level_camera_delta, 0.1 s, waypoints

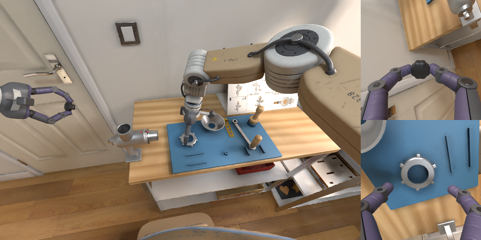R 33 501 368, -7 100 -4, -19 -5 -98, 90, tips 0 -54 146, 0 53 147. L -369 328 344, 41 72 56, -8 64 -76, 23, tips 0 19 145, 0 -20 146. Base. Head -9 49. Camera 582, 0 75 66, 100 0 0

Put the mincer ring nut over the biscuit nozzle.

R502501501504499493499t500500500i500500500 L500500500500500500486t500476489i500535482 B500500501 E501500
